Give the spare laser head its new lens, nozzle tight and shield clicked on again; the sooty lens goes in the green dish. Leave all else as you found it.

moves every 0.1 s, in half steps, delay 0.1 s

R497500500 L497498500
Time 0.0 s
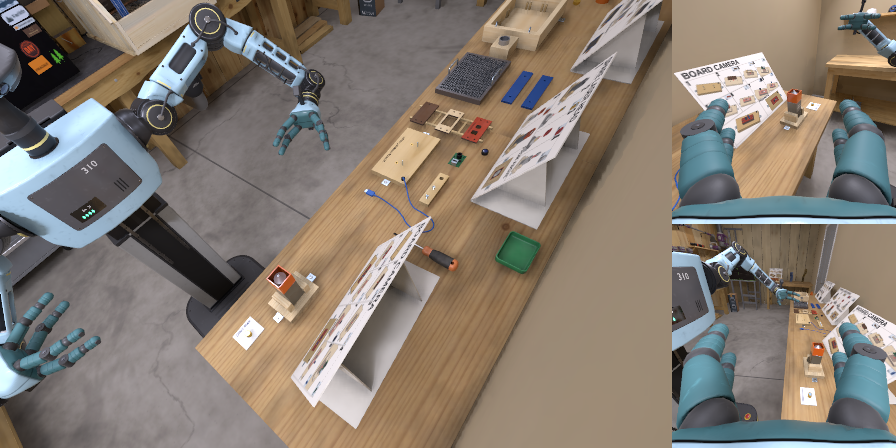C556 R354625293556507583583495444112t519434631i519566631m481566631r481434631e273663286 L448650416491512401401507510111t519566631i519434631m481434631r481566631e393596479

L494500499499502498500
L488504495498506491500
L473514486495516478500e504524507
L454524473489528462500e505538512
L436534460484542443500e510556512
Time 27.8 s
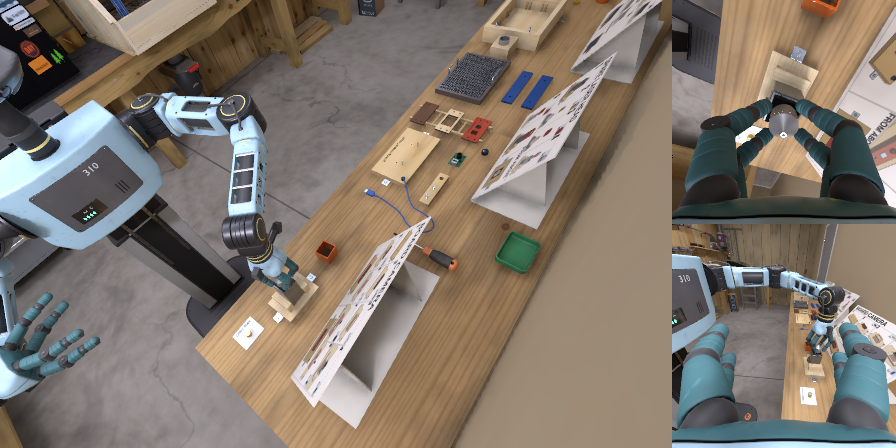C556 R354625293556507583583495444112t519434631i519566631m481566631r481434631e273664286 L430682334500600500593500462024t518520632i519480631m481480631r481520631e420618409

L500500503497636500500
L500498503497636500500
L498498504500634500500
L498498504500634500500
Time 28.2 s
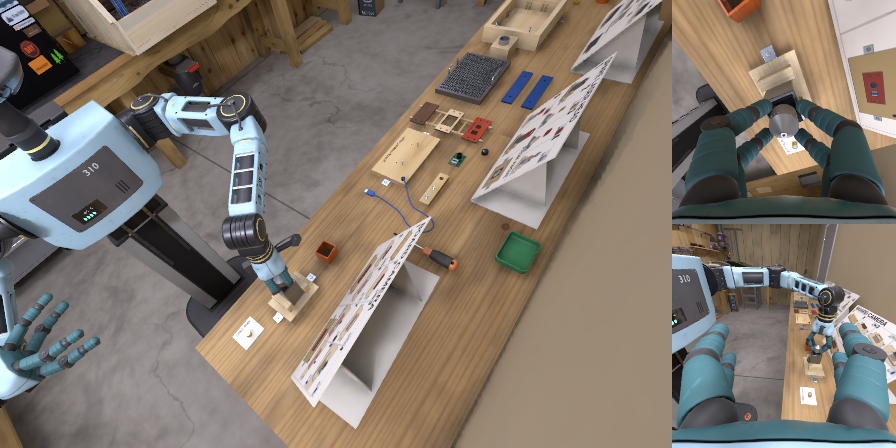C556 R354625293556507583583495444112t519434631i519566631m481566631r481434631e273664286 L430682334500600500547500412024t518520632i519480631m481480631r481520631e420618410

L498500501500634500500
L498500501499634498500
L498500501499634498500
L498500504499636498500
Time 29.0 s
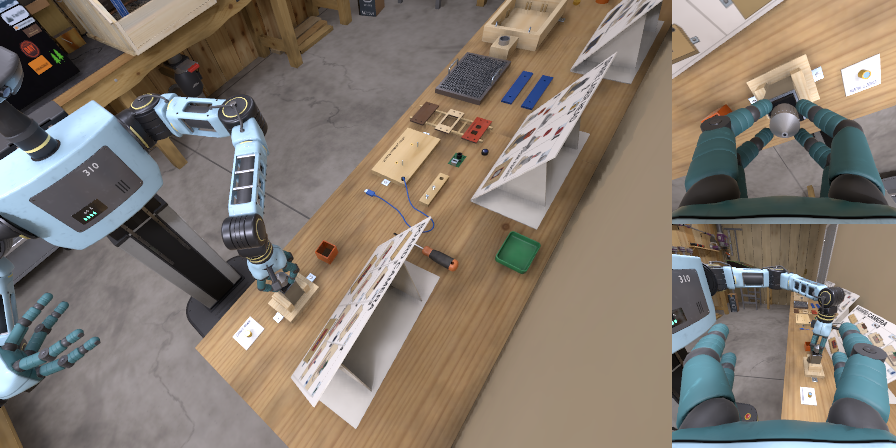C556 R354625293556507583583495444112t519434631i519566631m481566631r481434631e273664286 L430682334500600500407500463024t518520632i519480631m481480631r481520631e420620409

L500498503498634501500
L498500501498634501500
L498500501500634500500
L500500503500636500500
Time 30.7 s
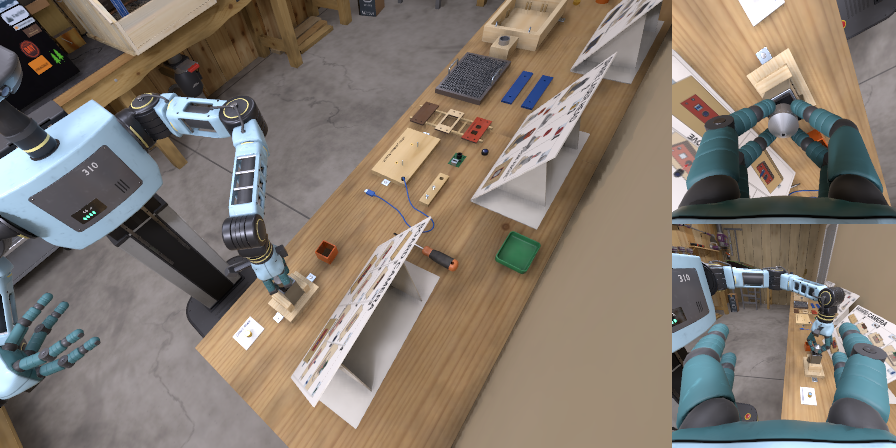C556 R354625293556507583583495444112t519434631i519566631m481566631r481434631e273664286 L430682334500600500463500593013t518514631i519484631m481485631r481515631e420621410

L498498501500484500500t500501500i500504500m500505500r500496500
L498498501500448500500i500499500m500499500r500495500
Re503502500 L500500503500410500500m500499500e499494498
L500500503500380500500t500494498i500505498m500507497r500496498
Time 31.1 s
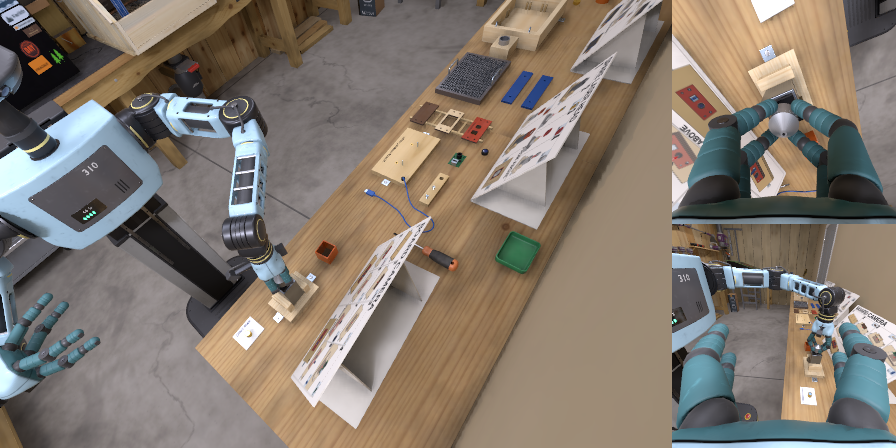C556 R354625293556507583583495444112t519434631i519566631m481566631r481434631e273664286 L430682334500600500448499585013t519515631i519485631m481487632r481511631e420621409

L498498501499370498500t500490497i500513496m500514495r500492496
L498498501499366498500t500487495i500518493m500517492r500488494
L500496503500364500500i500516493m500514494r500488494
L500496503500364500500m500514494r500487494
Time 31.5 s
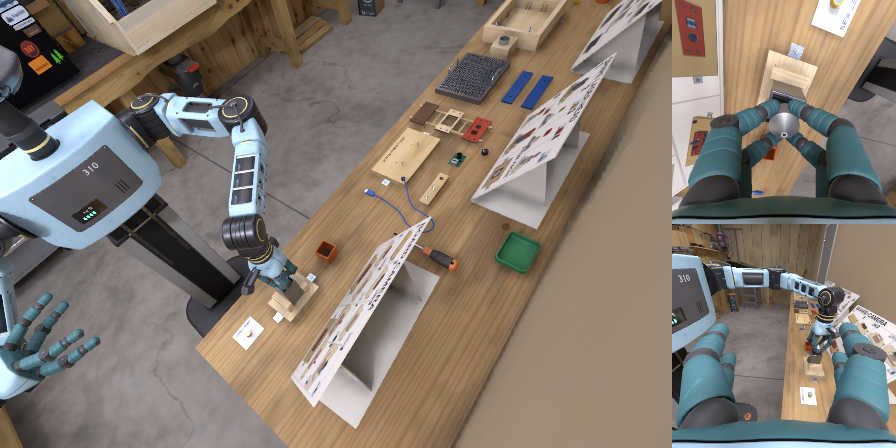C556 R354625293556507583583495444112t519434631i519566631m481566631r481434631e273664286 L430682334500600500404500527006t519511630i519489630m481492630r481508630e420620409

L498496501500364500500i500514494m500513494
L498496501500364500500
Re503502500 L498496501500364500500e499492496
L500496503500364500500
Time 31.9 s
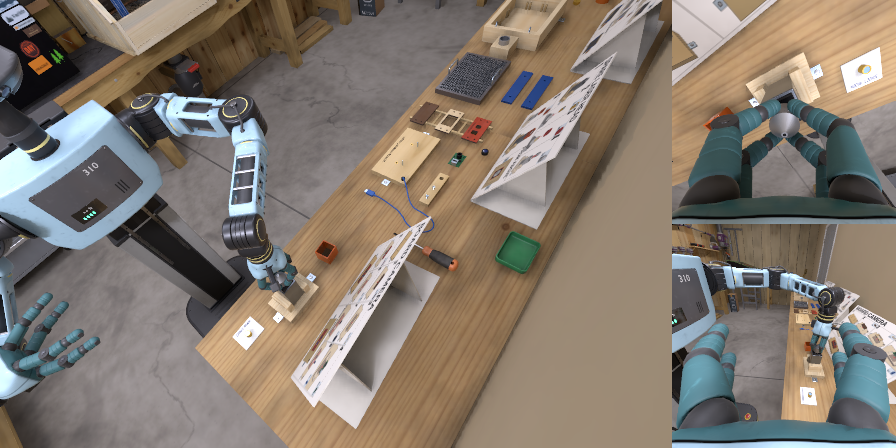C556 R354625293556507583583495444112t519434631i519566631m481566631r481434631e273664286 L430682334499600500414500450006t519511630i519489630m481492630r481508630e420620410

L500496503500364500500
L501496502500364500500
L501496502500364500500
L501496502500364500500
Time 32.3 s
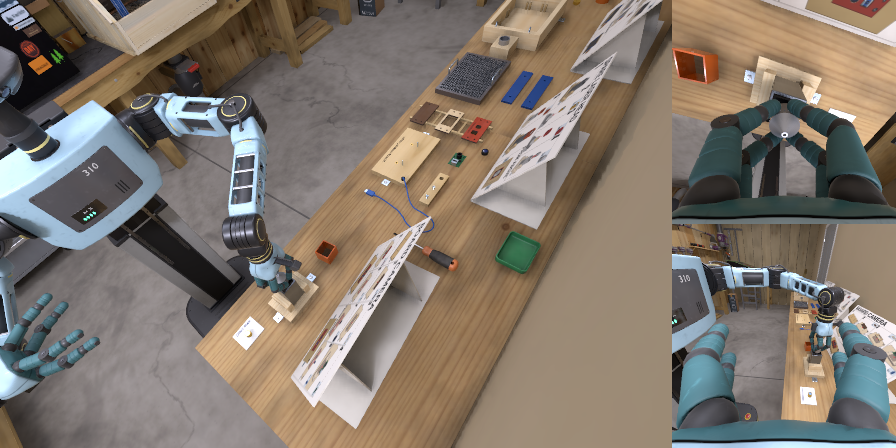C556 R354625293556507583583495444112t519434631i519566631m481566631r481434631e273664286 L430682334499600500475500403005t519511630i519489630m481492630r481508630e420619410

L501496502500364500500
L503496503500362500500
L501494504500362500500
L501494504500364500500e499492496
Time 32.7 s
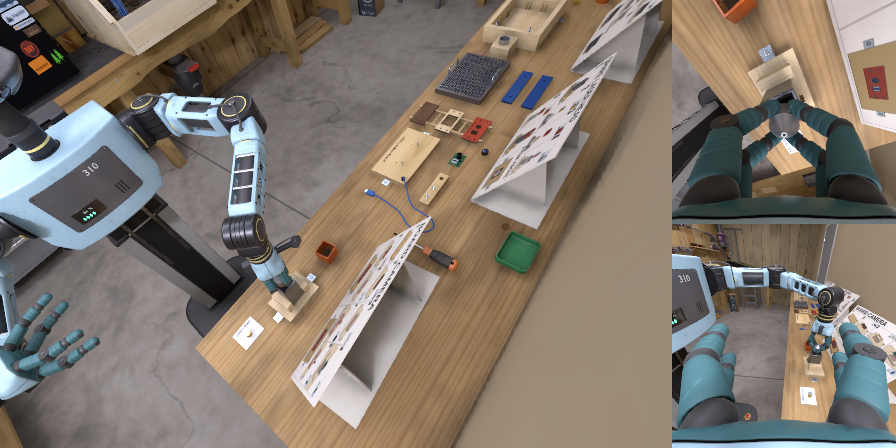C556 R354625293556507583583495444112t519434631i519566631m481566631r481434631e273664286 L430682333500600499552500415005t519511630i519489630m481492630r481508630e420619410

L501494504500364500500
L501494504501364502500
L501494504501364502500
L501494504501364502500
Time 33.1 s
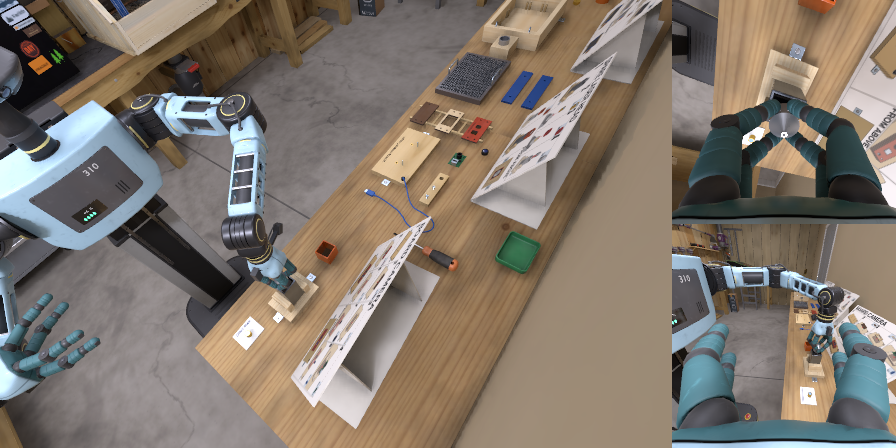C556 R354625293556507583583495444112t519434631i519566631m481566631r481434631e273664286 L430682333500600499597500478005t519510630i519489630m481492630r481508630e420618410

L499494506500364500500
L499494506500364500500
L499494506500364500500e499492496
L499494506500364500500
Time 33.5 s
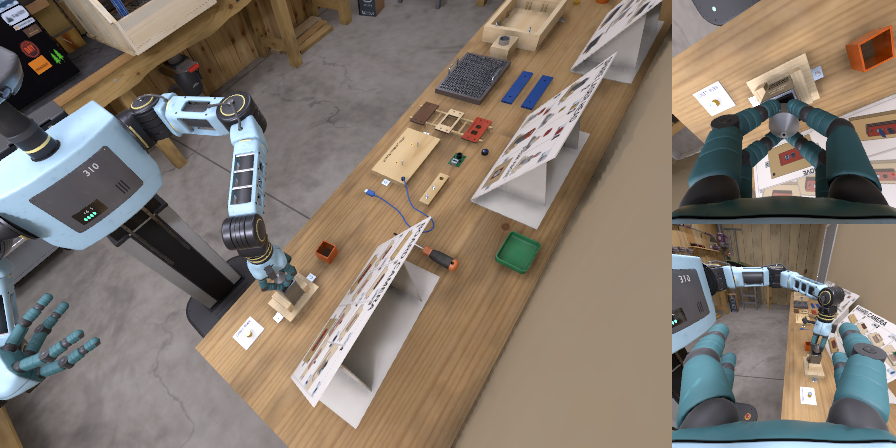C556 R354625293556507583583495444112t519434631i519566631m481566631r481434631e273664286 L430682333500600500589500545005t519510630i519489630m481492630r481508630e420618410

L499494506500370500500
L498494504500408500500
L498494504500450500500
hold
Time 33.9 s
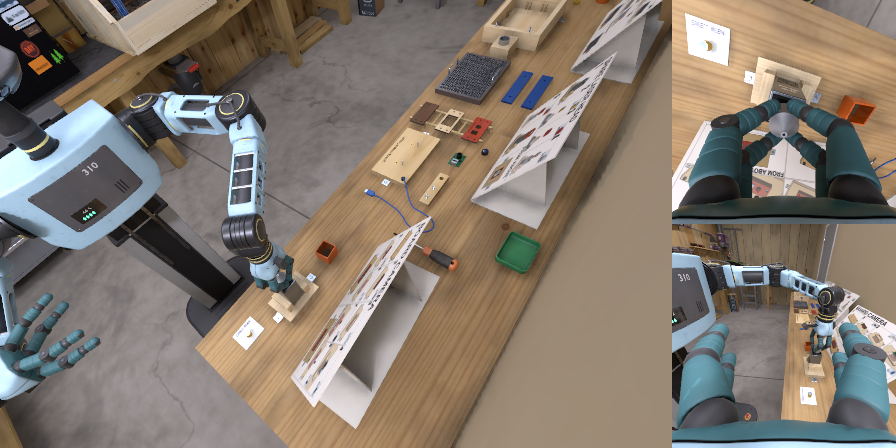C556 R354625293556507583583495444112t519434631i519566631m481566631r481434631e273664286 L431682333500600500533500594005t519510630i519489630m481492630r481508630e420617409

hold
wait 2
Lt499493497i500512494m500511494r500490494
L498494504500504500500t499499499i500504498m500502498r500498498
L498494504500512500500t499507501i500495500m500492501r500508501
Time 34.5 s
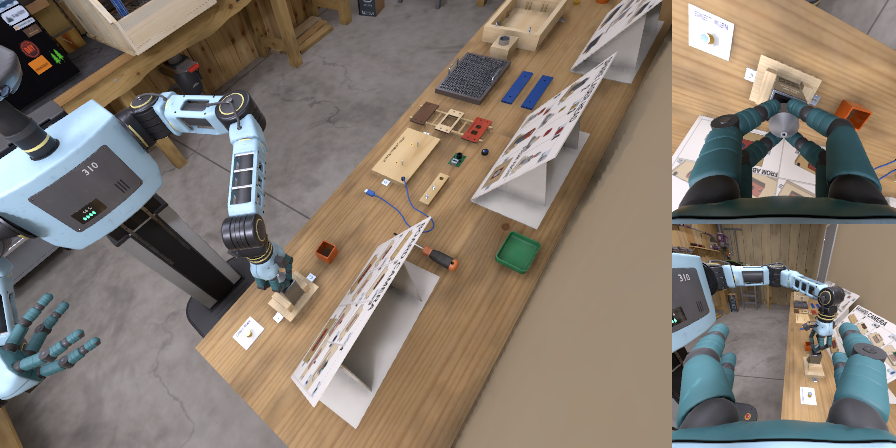C556 R354625293556507583583495444112t519434631i519566631m481566631r481434631e273664286 L431682333500600500529500596006t519510630i519488630m481492630r481508630e420616409

L498494504500526500500t499509501i500493501m500489501r500511501
L498496504500560500500t500508501i500493500m500489501r500511501
L498500504500596500500i500495500m500492500
L500502503500622500500t500501500i500498500m500497500r500502500
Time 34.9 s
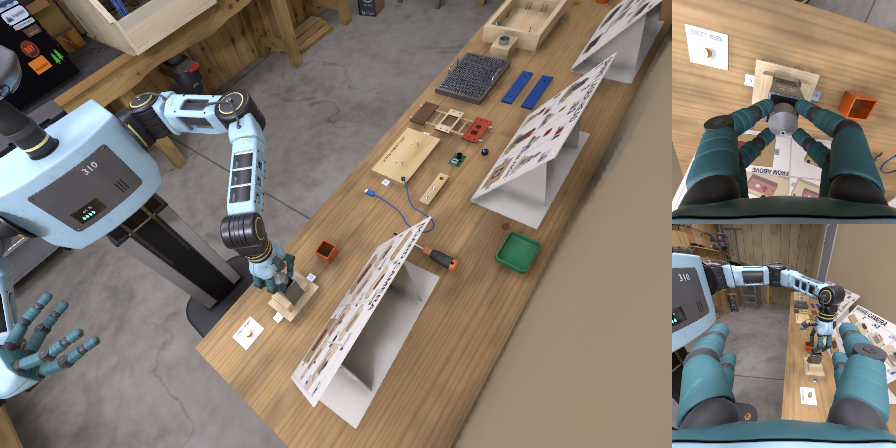C556 R354625293556507583583495444112t519434631i519566631m481566631r481434631e273664286 L430681334500600500543500590020t518519631i519482631m481483631r481517631e420616409

L500502503500632500500m500501500
L498500501500636500500m500501500
L498498501500636500500
L498498501499636498500
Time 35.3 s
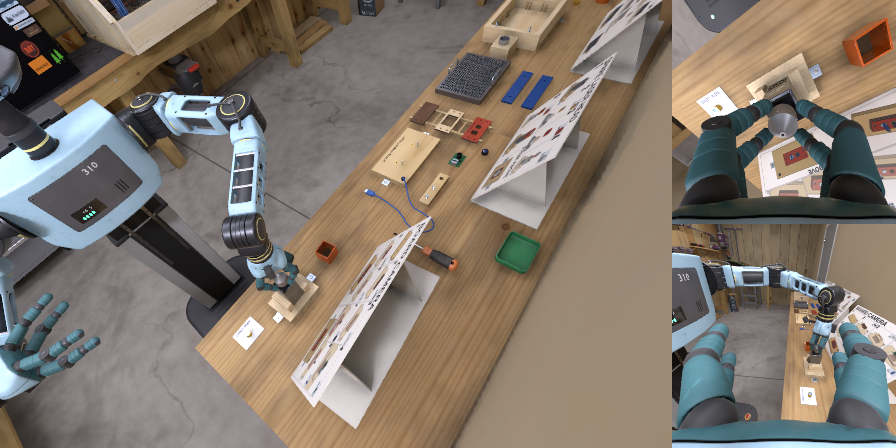C556 R354625293556507583583495444112t519434631i519566631m481566631r481434631e273664286 L430682334500600500596500529023t518520631i519480631m481480631r481520631e420618410

L500500503499636498500e499498496
L498500504499636498500
L498500504500636500500
L500498503500636500500
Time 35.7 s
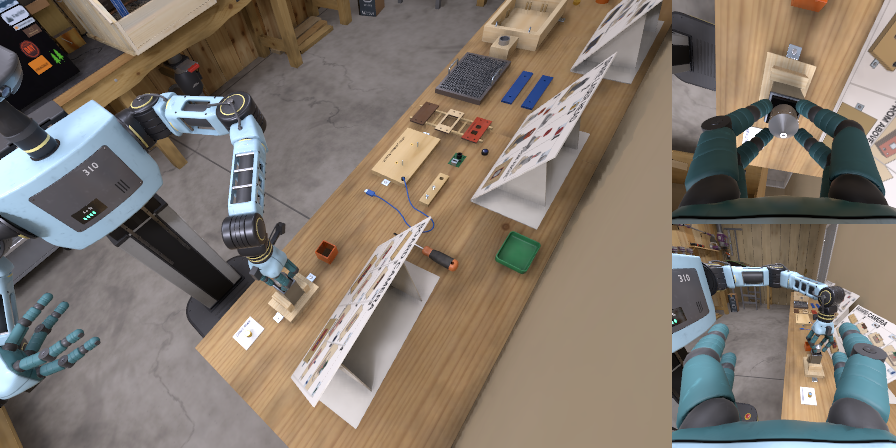C556 R354625293556507583583495444112t519434631i519566631m481566631r481434631e273664286 L430682334500600500588500452023t518520631i519480631m481480631r481520631e420618410

L498498501500636500500
L498500501499636498500
L498500501499636498500
L500500503499636498500
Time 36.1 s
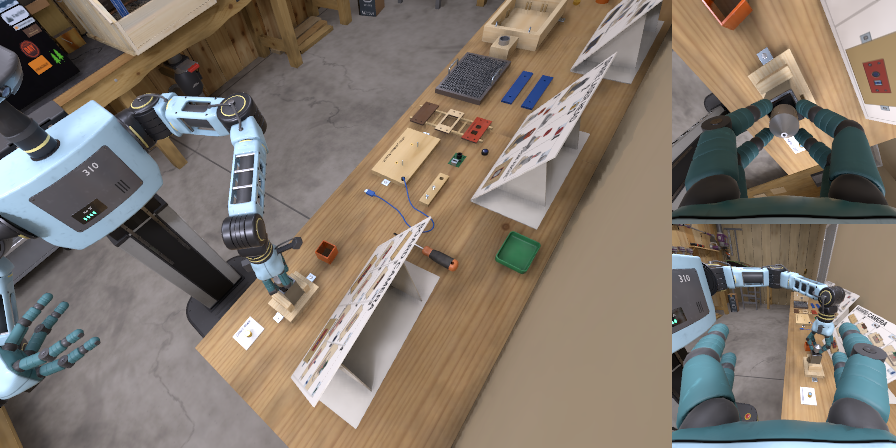C556 R354625293556507583583495444112t519434631i519566631m481566631r481434631e273664286 L430682334500600500527500404023t518520631i519480631m481480631r481520631e420618409

L500498503500636500500
L498498504500636500500
L498500504500636500500
L498500504500636500500
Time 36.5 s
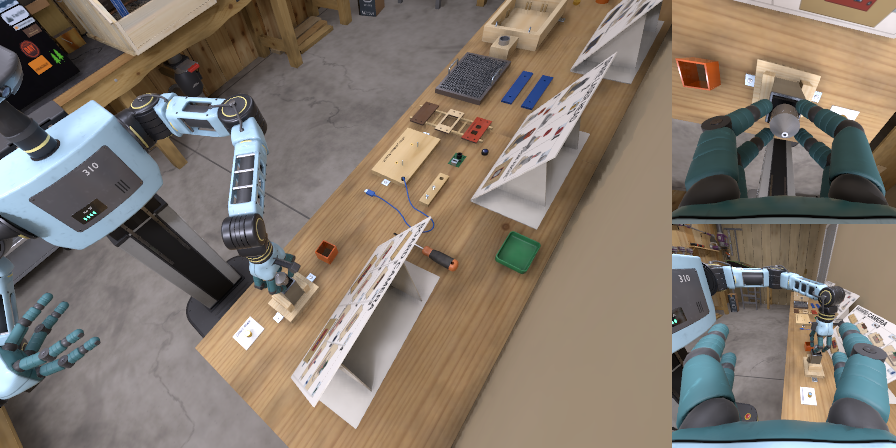C556 R354625293556507583583495444112t519434631i519566631m481566631r481434631e273664286 L430682334500600500450500413023t518520631i519480631m481480631r481520631e420619409

L500500503500636500500e499500498
L498498501498636501500
L498498501498636501500
L498500501499636498500
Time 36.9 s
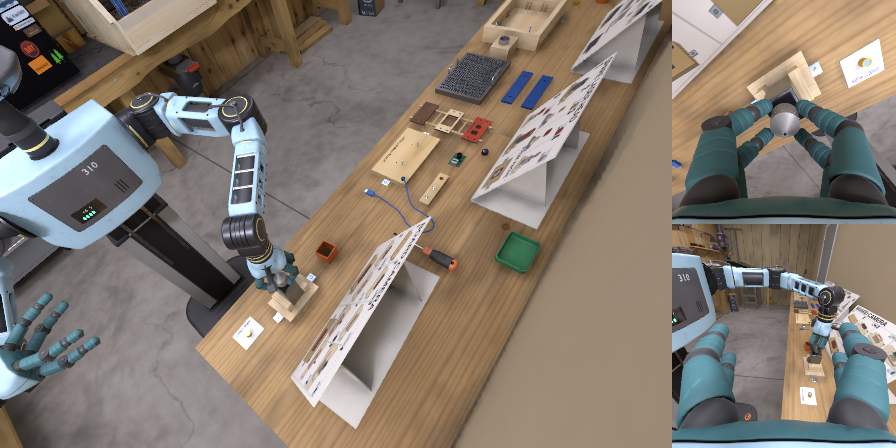C556 R354625293556507583583495444112t519434631i519566631m481566631r481434631e273664286 L430682334500600500403500475023t518520631i519480631m481480631r481520631e420619410

L500500503499630498500
L500500503500592500500
L500498503500550500500
hold
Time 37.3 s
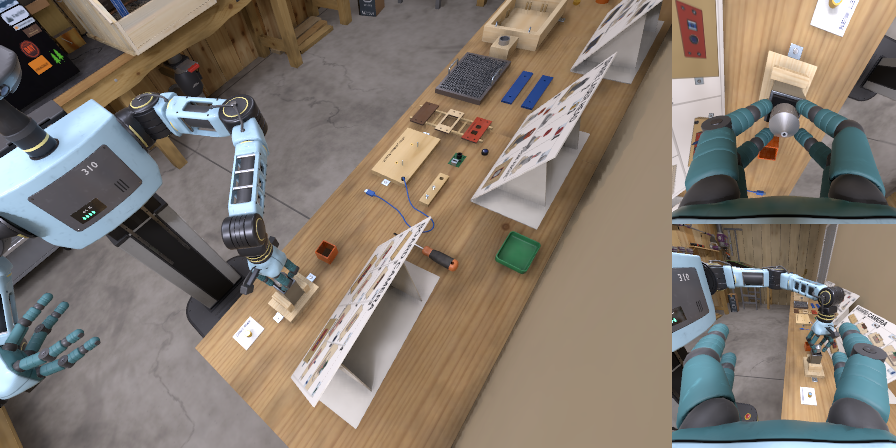C556 R354625293556507583583495444112t519434631i519566631m481566631r481434631e273664286 L430682334500600500409500541023t518520631i519480631m481480631r481520631e420620410

hold
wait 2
L500500503500498500500t500495500i500505500m500505500r500496500
hold
L497500503500496500500t500495500i500505500m500505500r500496500
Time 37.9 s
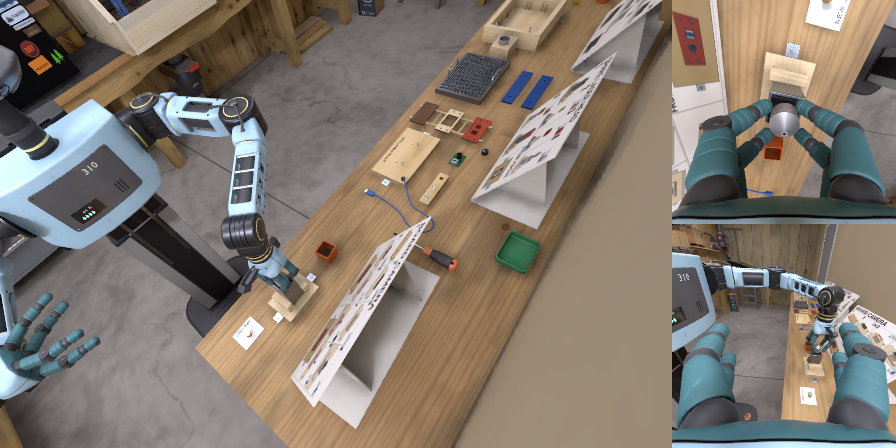C556 R354625293556507583583495444112t519434631i519566631m481566631r481434631e273664286 L430682334500600500410500544021t518519631i519481631m481481631r481519631e420620410

Lt500495500i500505500m500505500r500496500
L498498501500494500500t500501500i500505500m500505500r500496500
L500498503500484500500t500501500i500502500m500505500r500496500
L500498503500448500500i500499500m500499500r500496500
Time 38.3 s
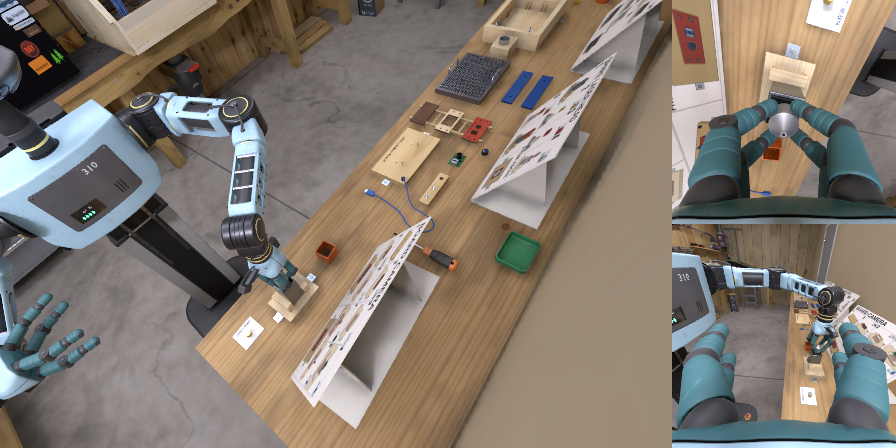C556 R354625293556507583583495444112t519434631i519566631m481566631r481434631e273664286 L430682334500600500409500542012t518514631i519486631m481487631r481514631e420620410

L498498504500408500500m500499500r500498500
Re503502500 L500498503500380500500t500495498i500507497m500507497r500495498e499494496
L500500503500368500500t500491497i500514495m500514495r500490496
L500498503500364500500t500489496i500518493m500517493r500486493
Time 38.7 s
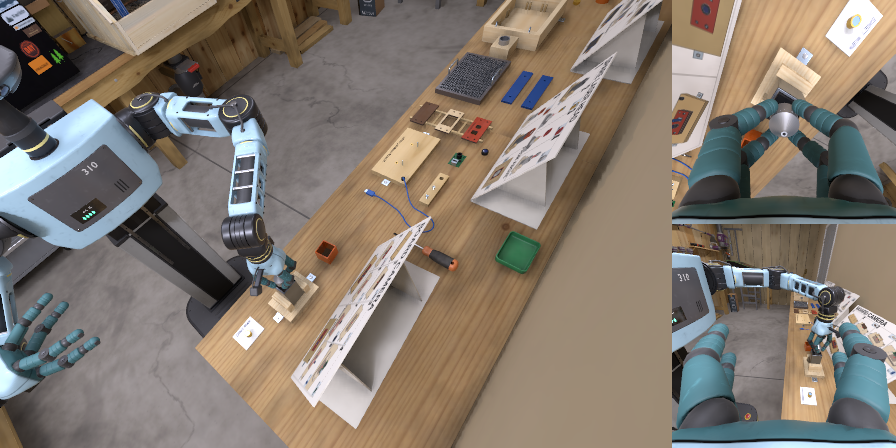C556 R354625293556507583583495444112t519434631i519566631m481566631r481434631e273664286 L430682334500600500400500501012t518515631i519487631m481488631r481511631e420620410

L498498501500362500500i500515493r500486493
L498496501500362500500t500491496i500514494r500485493
L498496501500362500500i500514494
L498496501500362500500
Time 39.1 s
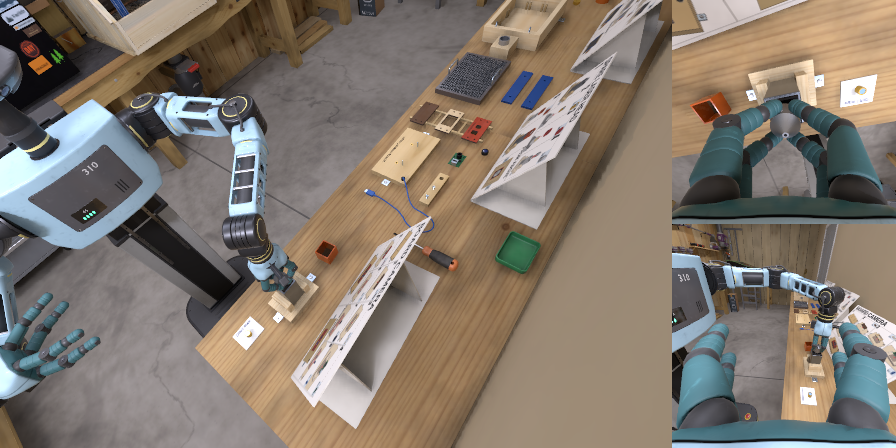C556 R354625293556507583583495444112t519434631i519566631m481566631r481434631e273664286 L430682334500600500430500429005t519512630i519490630m481492630r481510630e420619409

L498496501500362500500
L500496503500362500500e499492498
L501496502500362500500
L501496502500362500500
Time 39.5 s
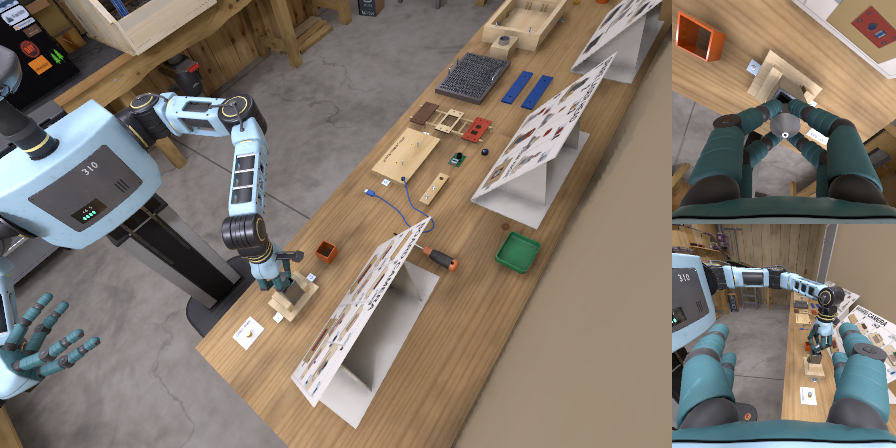C556 R354625293556507583583495444112t519434631i519566631m481566631r481434631e273664286 L430682334499600500503500400004t519511630i519490630m481492630r481509630e420619410

L501496502500362500500
L501496502500362500500
L503496503500362500500
L503496503500362500500
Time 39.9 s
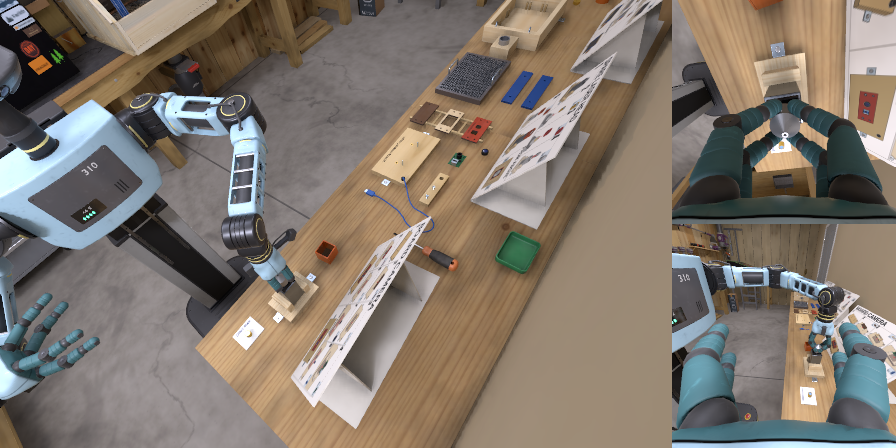C556 R354625293556507583583495444112t519434631i519566631m481566631r481434631e273664286 L430682334499600500574500433004t519511630i519490630m481492630r481509630e420618410

L501496504500362500500i500515493r500487494
L501496504500362500500e498488494
Re500500497 L501496504500362500500
L501494504500362500500
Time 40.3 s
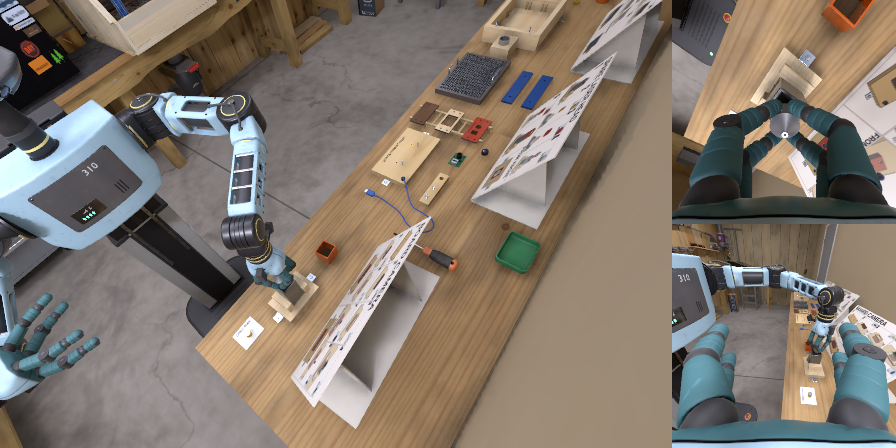C556 R354625293556507583583495444112t519434631i519566631m481566631r481434631e273664286 L430682333500600499600500507004t519511630i519490630m481492630r481509630e420618410

L501494504501362502500
L499498506501364502500
L501500504501370502500
L499500506500408500500
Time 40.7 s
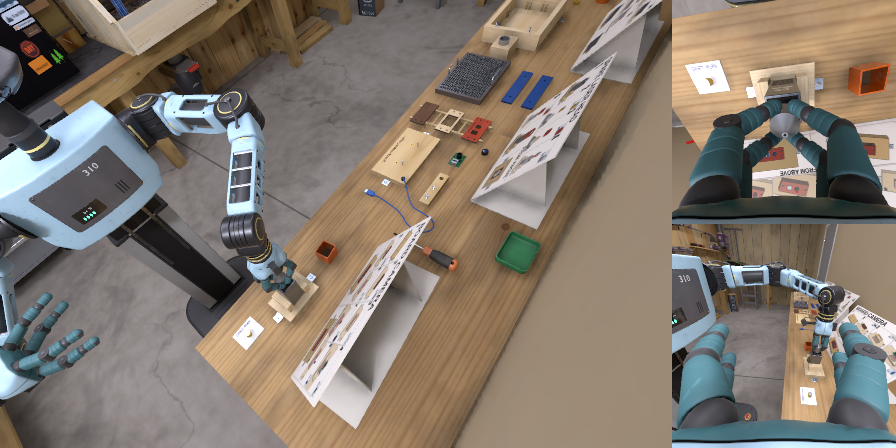C556 R354625293556507583583495444112t519434631i519566631m481566631r481434631e273664286 L430681333500600500564500576004t519511629i519490630m481492630r481509630e419616409

L499498506500450500500
hold
Lt499493498m501513494r501486494
hold
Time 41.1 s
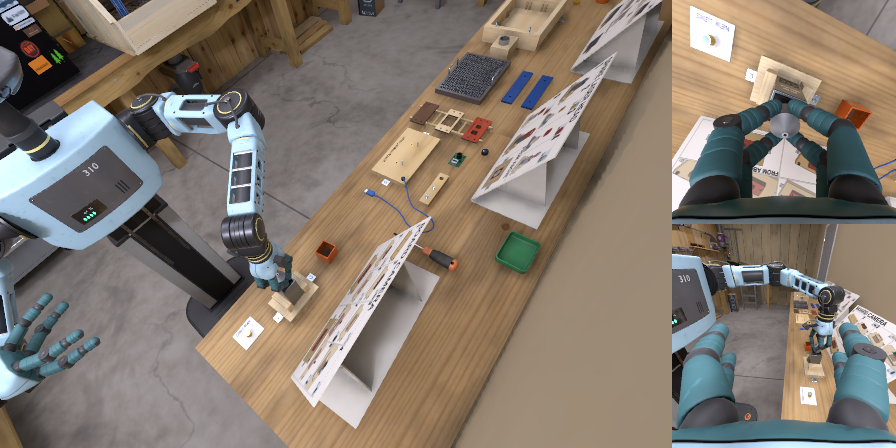C556 R354625293556507583583495444112t519434631i519566631m481566631r481434631e273664286 L430681333500600500529500596004t519511629i519490630m481492630r481509630e419615409

hold
R528506518495506509500t500512500i500488500m500488500r500512500 L499478506
R556514534489512522500 L499456506
R586522551484518534500t500511499i500489499m500489499r500511499 L501436517498500494500
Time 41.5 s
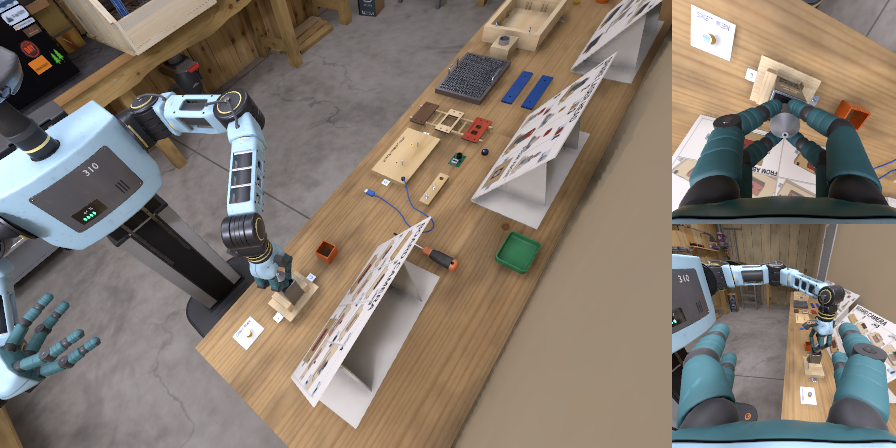C556 R355625293556508582583495444110t519437632i519563632m481563632r481437632e273664286 L430681333500600500528500596004t519511630i519490630m481492630r481509630e419615409

R602526558482522538500t500510499i500490499m500490499r500510499 L504430533497498490500i501516492m501513493r501487493
R611530562480526542500t500512500i500489500m500489500r500511500 L511434564494496484500
R613532562479528541500t500513500i500488500m500488500r500512500 L515446591493496482500
R615532564479532541500t500513500i500488500m500488500r500512500 L519462614492496481500
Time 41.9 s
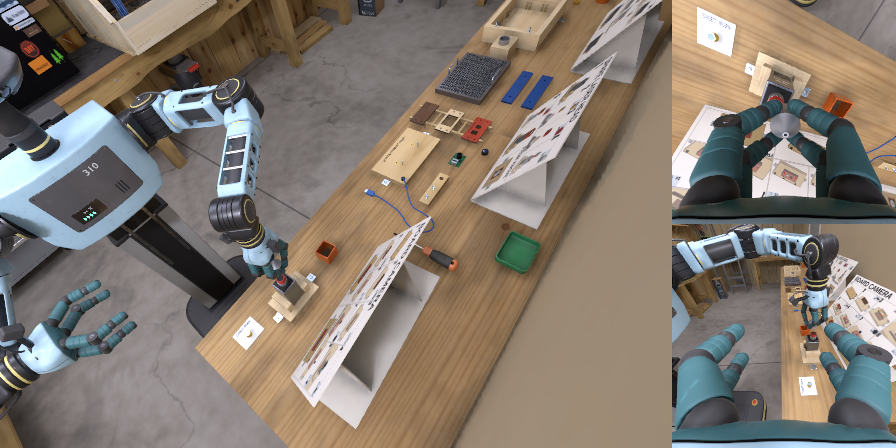C556 R371630302561528575576507436079t519453631i519548631m481548631r481452631e280660283 L431670338505600498527501596004t519511630i519491630m481493630r481509630e420610416

R615534564481534539500t500512500i500488500m500488500r500512500 L520476626492494481500i501515493m501512495r501487494
R615536564479534538500t500512500i500488500m500488500r500512500 L520488628492494481500
R613538562481536537500t500505500i500488500m500488500r500512500 L520496628492494481500
R612542561480536535500t500505500i500495500m500495500r500505500 L522502627493496479500i501515493m501512494r501486494
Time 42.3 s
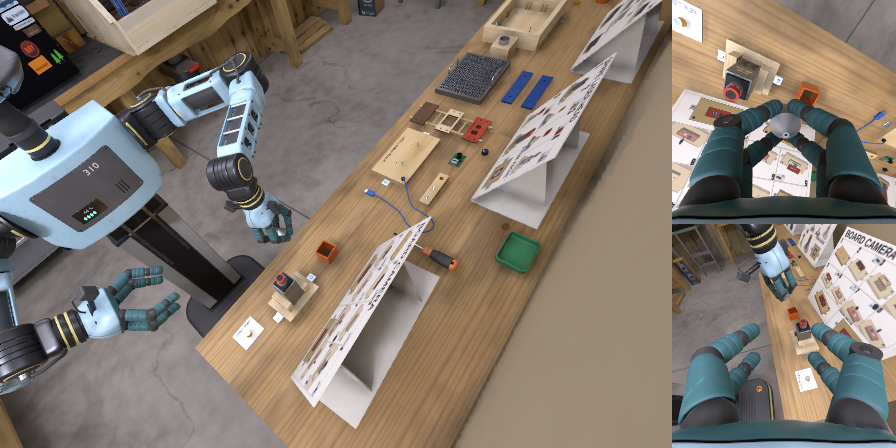C556 R391637312563550559561515422049t519469631i519534631m481534631r481466631e294653281 L435665357517598493525503597004t519511630i519491630m481493630r481509630e421609438

R609546560478538533500i500495500m500495500r500505500 L522506627492496478500i501514493m501512494r501486494
R608550562477540532500t500509498i500488497m500488497r500512497 L520508626493494479500i501514493m501512494r501486494
R606554560479542531500t500501500i500498500m500498500r500502500 L518510620492494481500i501514493m501512494r501486493
R602562558477542529500i500501500m500501500r500499500 L515510604494496484500i501514493m501512494r501486493
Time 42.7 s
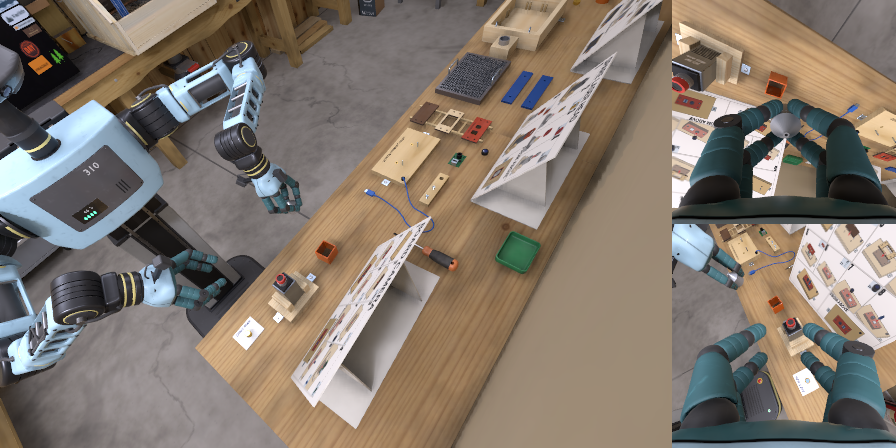C556 R410645321560569540541517410034t519476631i519525631m481525631r481475631e312645286 L440665378529595488522505597003t519511630i519491630m481493630r481509630e414614461

R596570553478542526500 L511508582494498487500i501514493m501512494r501486493
R585582547476542525500 L505504550498498491500i501514493m501512494r501486493
R571590540477542522500t500499500 Li501514493m501511494r501487493
R550586529480536519500 Li501514493m501511494r501487493
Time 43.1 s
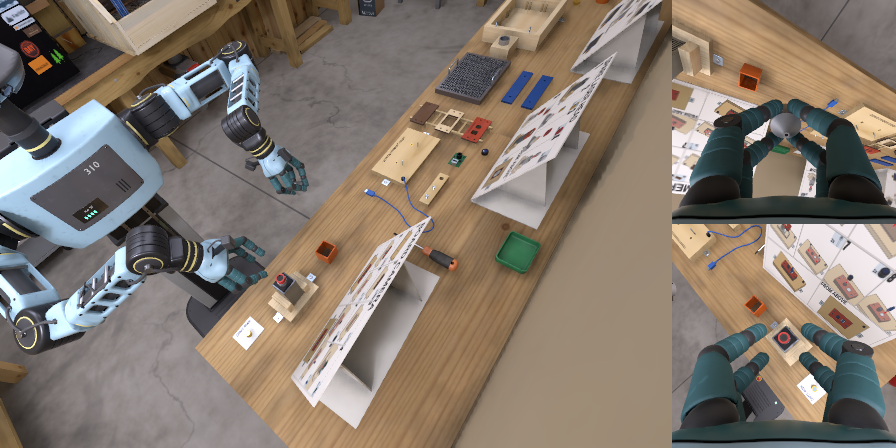C556 R427657330553583518517510402035t519475631i519526631m481526631r481474631e329639299 L442667394537591485521508597003t519511630i519491630m481493630r481509630e403621476

R528572518483528514500 Li501514493m502511495r501487494
R509546508488518507500 Li502514493m502511495r502487494
R500522503 Li502514493m502511495r502487494
Li502514493m502511495r502486494
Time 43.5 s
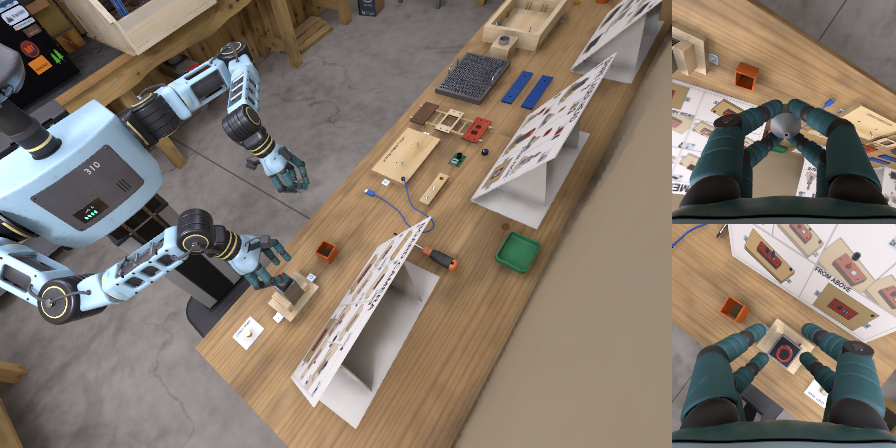C556 R434670334546589500499501400036t519474631i519526631m481526631r481474631e337637310 L443667394538591485521507598003t519511630i519491630m481493630r481509630e403621476

R497500500 Li502514493m502511495r502486494
Li502514493m502511495r502486494
Li502514493m502511495r502486494
Li502514493m502511495r502486493
Lt498493497i502514493m502511495r502486493
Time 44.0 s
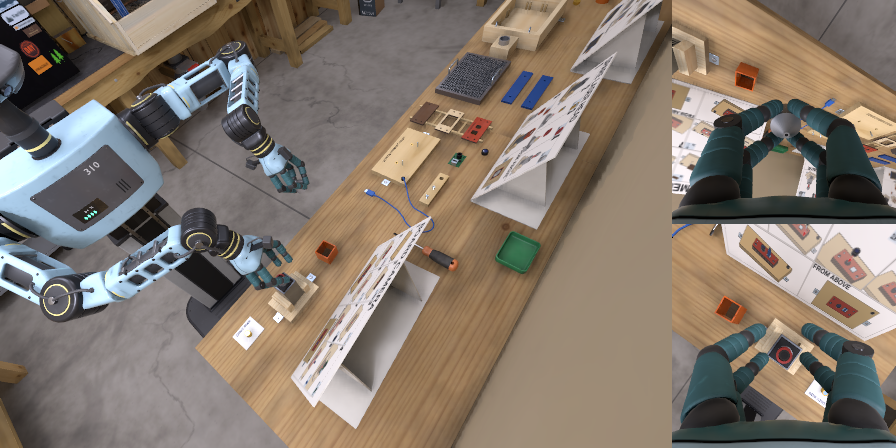C556 R434672334546589498497500400036t519474631i519526631m481526631r481474631e337637311 L443667394538591485521507598003t519511630i519491630m481493630r481509630e403621476

R494496499 L496498498i502514493m502511495r502486493
Li502514493m502511495r502487493
R494498499 L496498498i502514493m502511495r502487494
Li502514493m502511495r502487494
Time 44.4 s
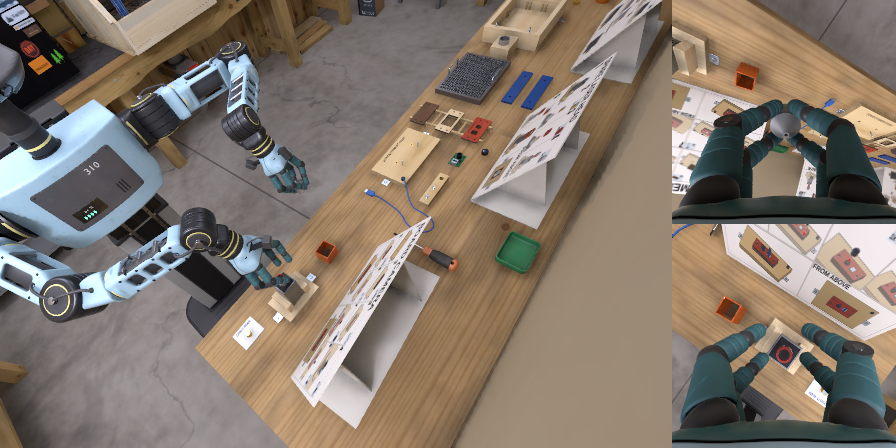C556 R434671334546589498497500400036t519474631i519526631m481526631r481474631e337637311 L442667394538591485521507598003t519511630i519491630m481493630r481509630e403621476

Li502514493m502511495r502487494
R496498501 Li502514493m502511495r502487494
Li502514493m502511495r502487494
R496508501 Li502514493m502511495r502487494
R497524500500502500500 Li502514493m502511495r502487494
R496538498 Li502514493m502511495r502487494
R496542498 Li502514493m502511495r502487494
